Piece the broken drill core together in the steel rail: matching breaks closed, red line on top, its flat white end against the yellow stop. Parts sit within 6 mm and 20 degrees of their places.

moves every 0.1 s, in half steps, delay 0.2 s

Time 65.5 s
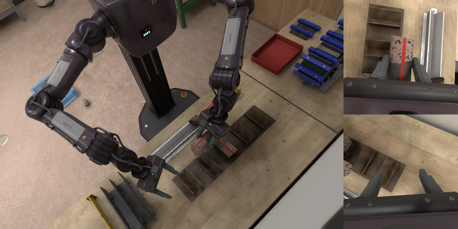C558 R460712304554582482468500405075e362651361 L489721346459587474437493577047e533637437

L478500524501500503500
L452508547503500504500
L437512561504500505500
L435512565504500505500
L438518564504502505500
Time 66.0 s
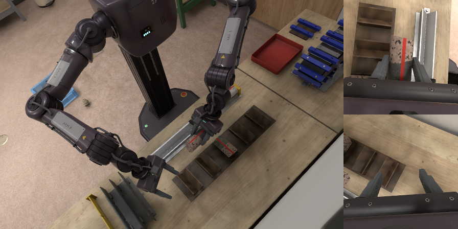C558 R460712304554582482468500405075e362651361 L482723352457587475437491577047e535638438

L445524559504502505500
L468534546
L490544535502500501500
L505542525502500501500
L509532516
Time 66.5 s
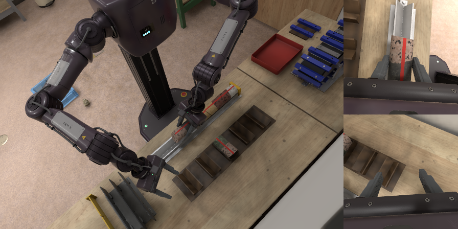C558 R460712304554582482468500405075e362651361 L468731367455587479438486577047e538643441

L514518512
L512504511
L509496509
L505498507500500500521
hold
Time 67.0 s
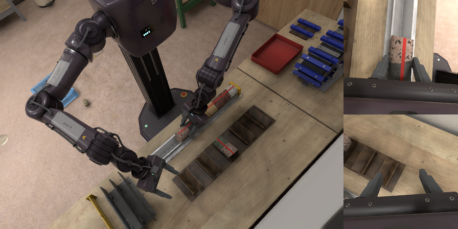C558 R460712304554582482468500405075e362651361 L471738370455587479438486577047e540647444

hold
hold
hold
hold
hold
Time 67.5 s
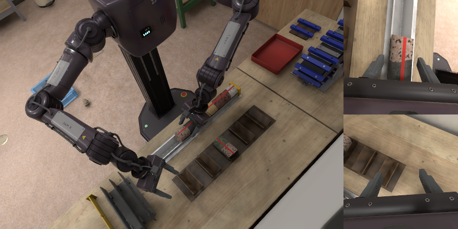C558 R460712304554582482468500405075e362651361 L471737371455587479438486577068e540647444

hold
R525502525500508500500 L501462503498494499500
R550508546502514501500 L507424504497488501500
R566512559504518500500 L531412514496482500500
R572514564506522501500 L555422528496476500500
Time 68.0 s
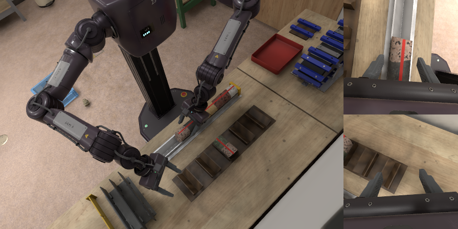C558 R464713307554582480464501407075e362652361 L471732370455586477435486575068e541646445

R574516565506524501500 L577446538496474500500e552468572
R573514562507524499500 L591468542496472500503
R571516561507524499500 L596480545495470497500
R570516563507526499500 L598484546495468497505
R572514564505526498500 L600482547495466497500
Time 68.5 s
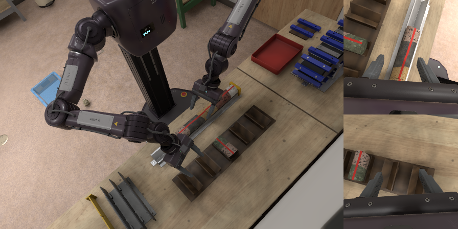C558 R483717324548584474445506417075e375659357 L490717379463585463419490558068e554637463

R571514561505524498500 L600482547495466497500
R568512560505522498500e583522497 L600484547496466498500
R563512555505520498500 L600484547496468498503
R554510547504516497500 L600484547496468495500
R543508539504512497500 L600482547496468495500e495492581
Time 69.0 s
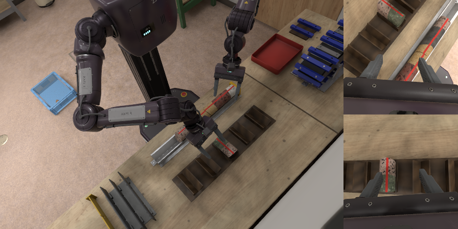C558 R503722340543585469428512432075e395668356 L518712391479584450405494529076e561636490

R522504523 L598482546496468495500
R505500507 L596482545497470496500
R497500501 L593484546497472496500
L588484543497476496500
L575488538500480496500
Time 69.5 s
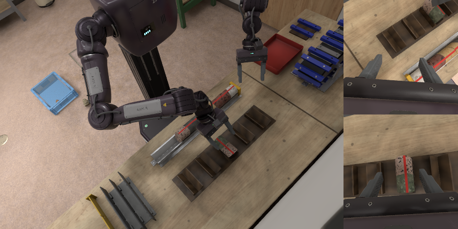C558 R511724347542585468423514438075e407671357 L546708404498582443400498500076e559635514

L561490531500486496500
L534494516499492497500
L509496505
hold
L496498500
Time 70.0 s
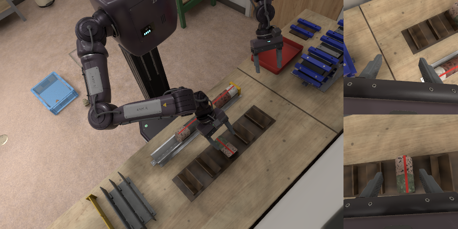C558 R511724347542585468423514438075e407671357 L562706412508582443401500486076e556636526

hold
hold
R496498500
R495498497 L496498498
hold
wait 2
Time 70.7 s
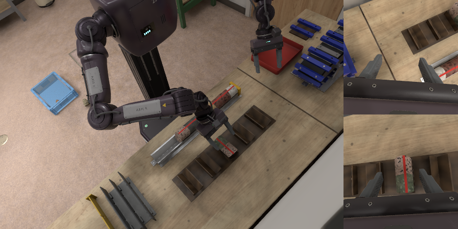C558 R510724347542585468423514438075e407671357 L562705412508582443401500486076e556636526

R500522500497500501500
R501546498496500503500
R502552496 L497498501
R502544496499500502500
R501536498
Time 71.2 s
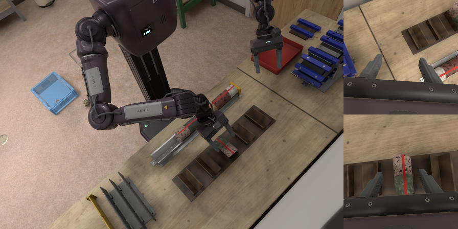C558 R511729346541585467423512437075e407672358 L562705412508582443401500486076e556636526

R501526498
R500514500
hold
hold
R496498500498500499460
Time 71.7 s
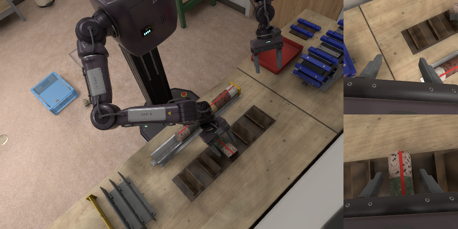C558 R512738345540585466423511437075e407674359 L562705412508582443401500486076e556636526

R496498500498500499460
R497498501500500500460
hold
R499498502500500500470
hold
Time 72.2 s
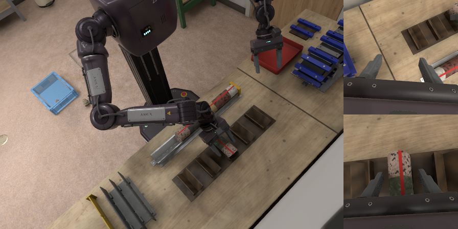C558 R511738345540585466423511437064e407674359 L562705412508582443401500486076e556636526

hold
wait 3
R497470501500490500500
R496444503499480502500
R495430504496472503500
R487436511495468504500
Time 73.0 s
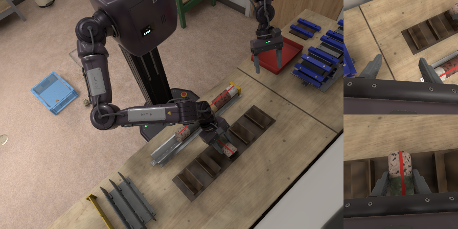C558 R511737346540585467425510435047e407673359 L562706412508582443401500486076e556636526

R478444515495466502500
R468458517495464502500
R462472520495464502500
R460482524495466502500
R458490523495466502500
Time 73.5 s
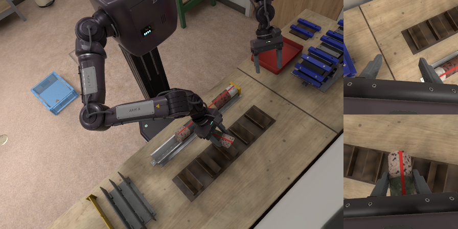C558 R507722349546586477448505415047e400666355 L562705412508582443401500486076e556636526

R457494520495464502500
R456496517495464502500
R456498515495464502500
R455498507495466502500
R453498502494466499500
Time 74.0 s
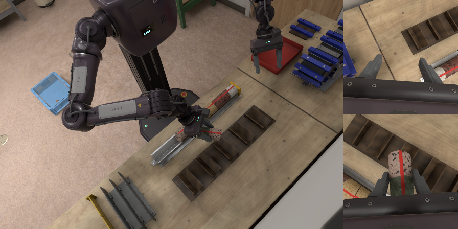C558 R496720354551586489479500402047e387663355 L562705412508582443401500486076e556636526

R455498496494464499500
R456498492494464499500
R458498486494466499500
R458498482494466499500
R457498479494466499500
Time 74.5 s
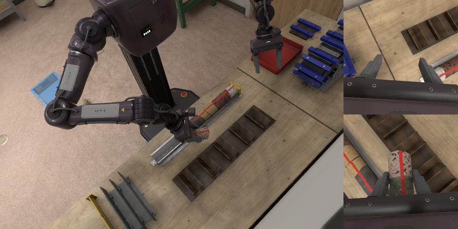C558 R484720354552585501513494401047e374658357 L561705412508582443401500486076e556636526

R455498478494466499500
R454498475495464497500
R454498472495464497500
R452498472495466497500
R453498474496470498500
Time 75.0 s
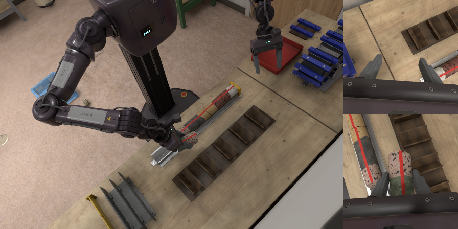C558 R473720348551585514544488411047e366654359 L561705412508582443401500486076e556636526

R469498486498482499500
R490496497498494499500
R499496502
hold
hold
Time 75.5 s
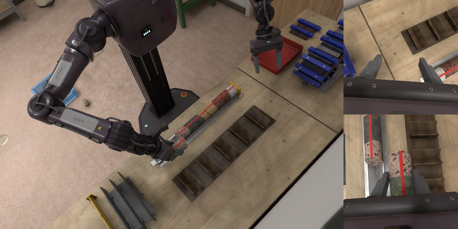C558 R464721342548585522562485423047e364651360 L561705411508582443401500486076e556636526

hold
hold
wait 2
R477508522
R455518541503500499500
R445528550
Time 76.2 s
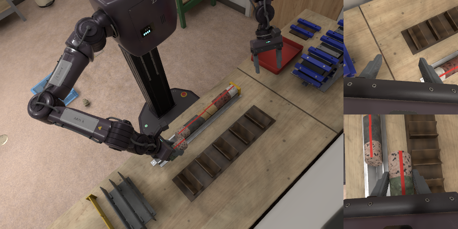C558 R464721342549585522562485423047e364651360 L561705412508582443401500486076e556636526

R451534548504498497500
R472544539
R492546527
R506542519
R508532514
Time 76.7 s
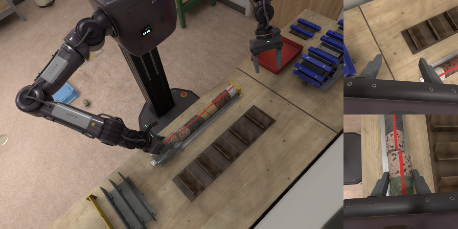C558 R453731354549584525562486423047e354648366 L561705412508582443401500486076e556636526

R509516512
R509504509
R505498507
R503500506500500500521
hold
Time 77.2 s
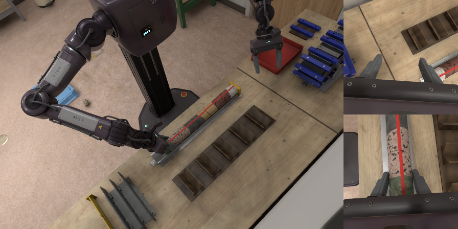C558 R455738357549584524562486423047e356652365 L561705412508582443401500486076e556636525

hold
hold
hold
hold
R499500502
hold
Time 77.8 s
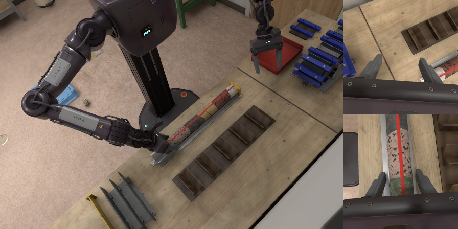C558 R456738357549584524563486423068e356652365 L561705412508582443401500486076e556636525

hold
hold
R499470502
R496442503
R487426502
R478422504
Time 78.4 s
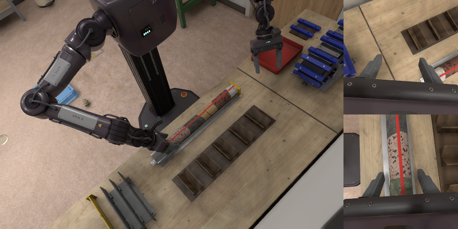C558 R456734357549584524562486423068e356651365 L561705412508582443401500486076e556636525

R468428505
R462440507
R460452506
R465462506
R479480505
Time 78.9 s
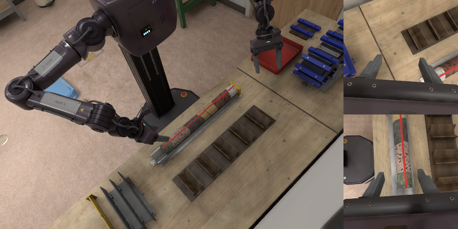C558 R448715358549584524562486423068e348641370 L561705412508582443401500486076e556636525

hold
R499498502
hold
hold
hold
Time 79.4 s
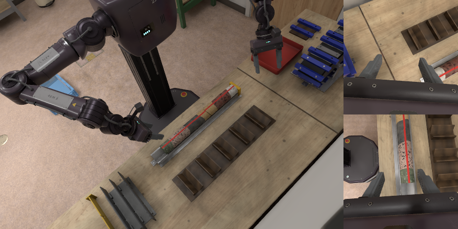C558 R445712359549584525562486423068e344637374 L561705412508582443401500486076e556636525

hold
hold
hold
hold
hold
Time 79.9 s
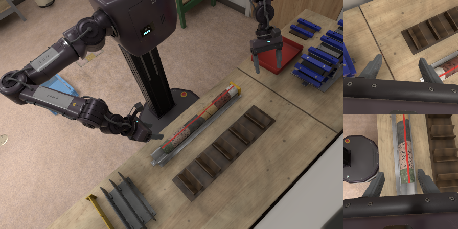C558 R444712359549584524562486423068e344637374 L561705412508582443401500486076e556636525

hold
hold
hold
hold
hold
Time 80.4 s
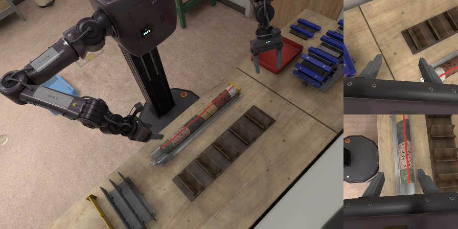C558 R444712359549584524562486423068e344637374 L561705412508582443401500486076e556636525

done
